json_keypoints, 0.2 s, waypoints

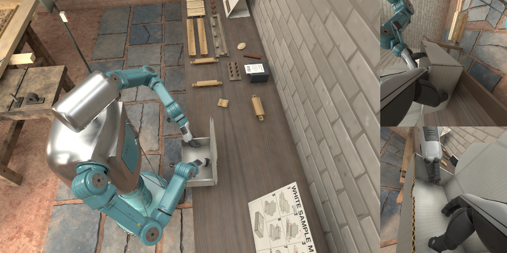R 444 -48 857, 2 0 -100, 70 72 1, 66, tips 15 6 124, 21 87 125, 4 88 125. L 441 120 867, 58 5 -81, -4 100 4, 4, tips 14 -52 121, 20 -70 124, 4 -71 124. Base. Camera 443 -567 2058, -2 55 -83, 100 -5 -6
{"right": {"points": [441.7, -48.7, 976.9, 413.8, -79.2, 856.3, 473.8, -17.5, 857.5], "thumb": [15.2, 6.4, 123.7], "index": [20.9, 86.9, 125.2], "middle": [4.1, 88.0, 125.2]}, "left": {"points": [371.0, 113.1, 964.9, 440.2, 131.4, 867.8, 441.1, 107.7, 866.9], "thumb": [13.7, -51.6, 120.7], "index": [19.9, -69.8, 124.0], "middle": [4.0, -71.0, 123.5]}, "base": [0.0, 0.0, 0.000]}

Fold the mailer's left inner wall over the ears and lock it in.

{"right": {"points": [442.0, -51.5, 966.6, 414.2, -81.4, 846.1, 473.0, -21.0, 847.1], "thumb": [14.9, 7.4, 124.0], "index": [20.9, 86.8, 125.3], "middle": [4.1, 87.2, 125.6]}, "left": {"points": [373.4, 102.1, 946.4, 440.3, 128.0, 849.6, 441.0, 108.1, 846.9], "thumb": [18.5, -73.0, 108.6], "index": [20.1, -55.1, 120.0], "middle": [4.1, -65.8, 121.9]}, "base": [0.0, -0.1, 0.000]}
